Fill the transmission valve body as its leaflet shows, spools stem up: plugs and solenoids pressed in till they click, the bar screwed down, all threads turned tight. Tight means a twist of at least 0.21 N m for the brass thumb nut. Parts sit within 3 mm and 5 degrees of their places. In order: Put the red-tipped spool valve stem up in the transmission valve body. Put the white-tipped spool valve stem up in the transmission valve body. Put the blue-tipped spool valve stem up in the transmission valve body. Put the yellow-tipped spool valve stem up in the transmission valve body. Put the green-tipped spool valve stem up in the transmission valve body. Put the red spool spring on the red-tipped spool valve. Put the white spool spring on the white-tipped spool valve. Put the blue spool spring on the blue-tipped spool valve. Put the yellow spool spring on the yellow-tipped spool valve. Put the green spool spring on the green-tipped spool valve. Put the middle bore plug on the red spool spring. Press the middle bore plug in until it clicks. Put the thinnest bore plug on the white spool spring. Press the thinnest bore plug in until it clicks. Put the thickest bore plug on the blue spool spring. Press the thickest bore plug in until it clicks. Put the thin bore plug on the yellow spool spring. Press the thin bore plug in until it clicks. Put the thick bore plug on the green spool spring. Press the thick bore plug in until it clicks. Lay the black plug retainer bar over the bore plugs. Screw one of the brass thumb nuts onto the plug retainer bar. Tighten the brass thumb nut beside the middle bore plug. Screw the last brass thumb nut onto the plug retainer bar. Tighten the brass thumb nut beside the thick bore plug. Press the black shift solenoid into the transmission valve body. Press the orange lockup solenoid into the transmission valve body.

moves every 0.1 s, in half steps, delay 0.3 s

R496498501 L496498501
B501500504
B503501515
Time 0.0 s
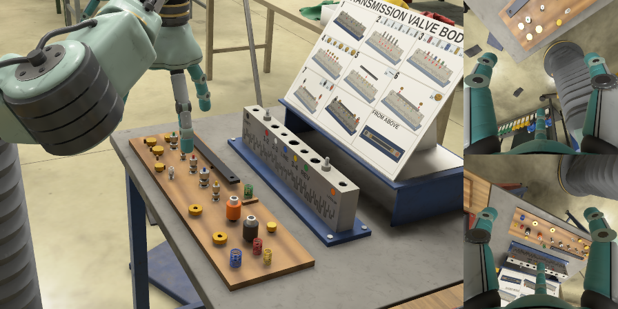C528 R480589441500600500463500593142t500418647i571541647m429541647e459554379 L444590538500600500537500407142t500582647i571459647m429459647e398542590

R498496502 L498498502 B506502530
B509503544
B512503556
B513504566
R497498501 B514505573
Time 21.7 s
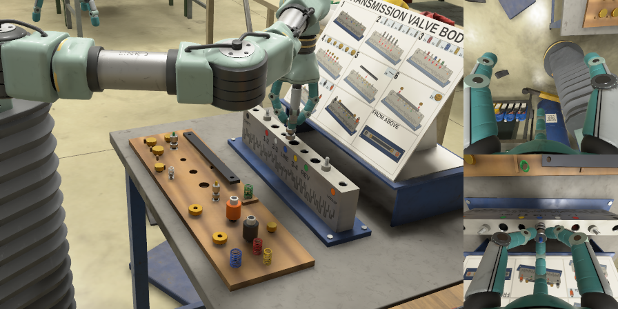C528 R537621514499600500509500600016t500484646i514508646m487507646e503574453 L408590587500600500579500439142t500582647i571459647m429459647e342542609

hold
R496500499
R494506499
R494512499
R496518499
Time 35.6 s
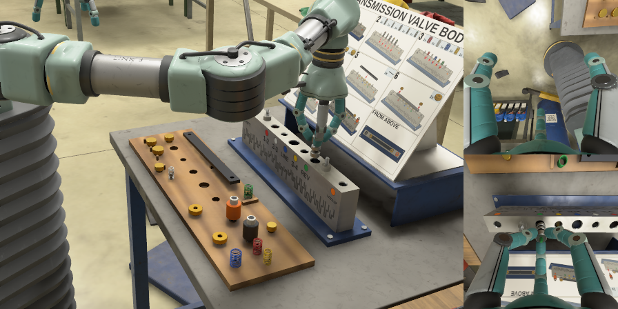C528 R547621495499600500510500600014t500486646i513508646m487508646e502574442 L408590587500600500579500439142t500582647i571459647m429459647e342542609

Ri490492494m510494495
R496500499
R496506499
R496512497
R496518497
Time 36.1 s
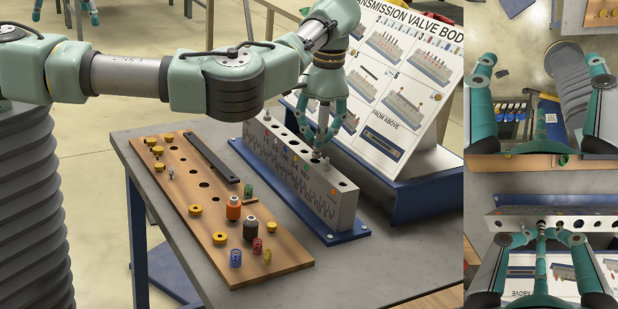C528 R547621495500600500510500600014t500486646i514508646m487507646e501574442 L408590587500600500579500439142t500582647i571459647m429459647e342542609

R496524499
R496528499t500507497i492494495m507496496
R496530499t500502499i497498499m502498499
R496524499t500499500i501500500m499500500
R496514499t500498500i502501500m498501500
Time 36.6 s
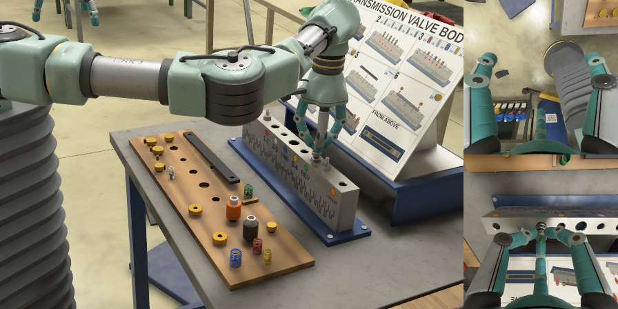C528 R547624495500600500510500600014t500485646i514507646m487507646e501576442 L408590587500600500579500439142t500582647i571459647m429459647e342542609

Rt500497500i503502500m497502500
Rt500496500i503502500m497502500
Rt500495500i503502500m496503500
hold
hold
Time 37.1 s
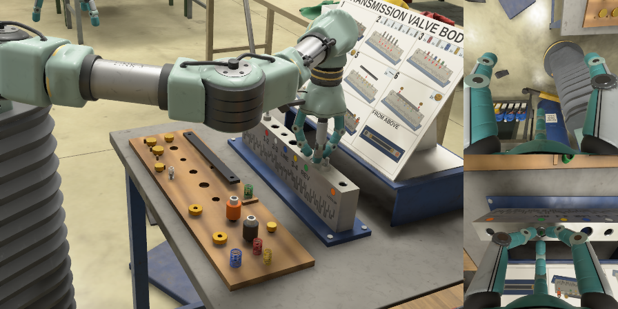C528 R547629495500600500510500600019t500483647i516509646m485508646e501578441 L408590587500600500579500439142t500582647i571459647m429459647e342542609

R493482493500496500500t500499500i501501500
R487468482500488500500
R471468455500454500500
R453482428500416500500
R440500407500382500500
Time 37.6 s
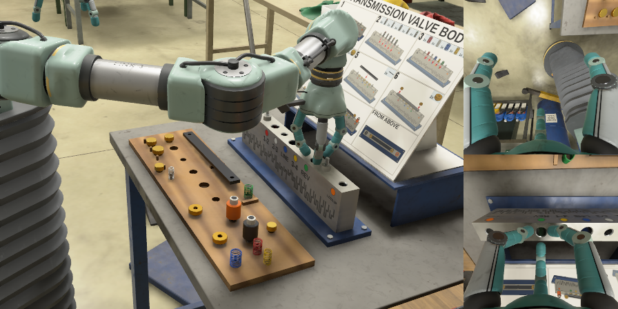C528 R547629495500600500509500600028t500478647i519511646m481511646e501578441 L408590587500600500579500439142t500582647i571459647m429459647e342542609

R435512399500364500500
R435520399500356500500
R435524399500354502500
R435526401500354502500
R437526401500354502500
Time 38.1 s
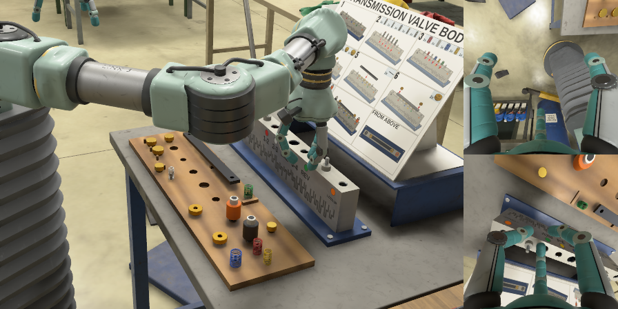C528 R538627481501600500454500589028t500478647i519511646m481511646e496575424 L408590587500600500579500439142t500582647i571459647m429459647e342542609

R435528401500354500500
R436528403500360500500
R443524412500390500500e441490428
R455520428500428500500
R470512457500462500500
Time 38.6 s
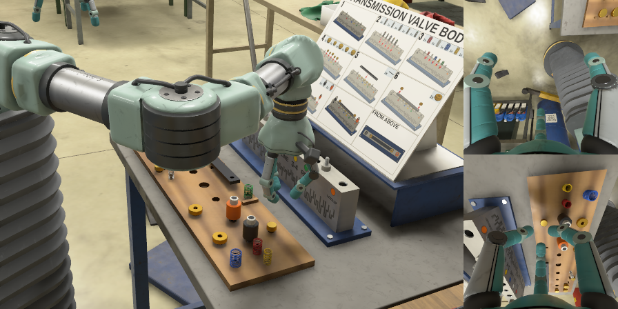C528 R526633461500600500400500505028t500478647i519511646m481511646e484574403 L408590587500600500579500439142t500582647i571459647m429459647e342542609

R483506477
hold
hold
hold
hold
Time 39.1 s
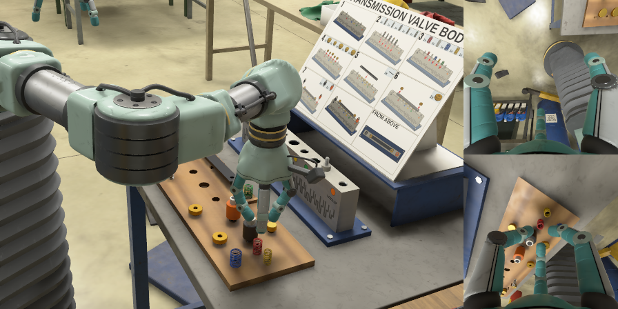C528 R517637448500600500411500454028t500478647i519511646m481511646e474572392 L408590587500600500579500439142t500582647i571459647m429459647e342542609

R495524503500492500500
R494550509500486500500t500504500i497498500m503498500
R494568509500484500500t500509500i493496500m507496500
R497564506t500504498i495497498m504497498
R496542501t500502500i498499500m502499500
